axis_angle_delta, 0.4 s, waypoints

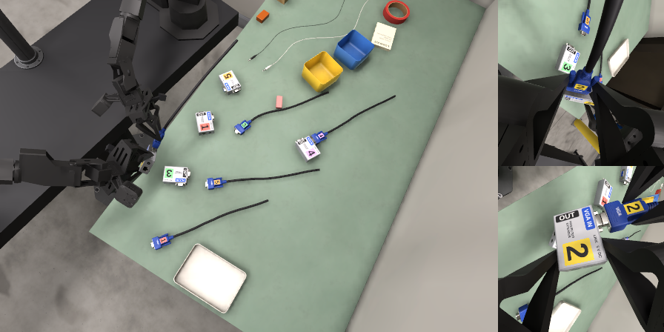R 373 -31 135, 18 66 -73, 4 74 67, 49. L 350 42 164, 60 -22 -77, 57 -55 61, 30. Camera 732 -132 992, -16 30 -94, 78 63 7

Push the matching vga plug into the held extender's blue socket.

right position: -0.1 0.3 0.2; rotation: 0.17 -0.62 0.76 1.4; gripper: 3.9
left position: -0.2 0.0 0.0; rotation: 0.67 0.34 -0.66 0.4; gripper: 2.0
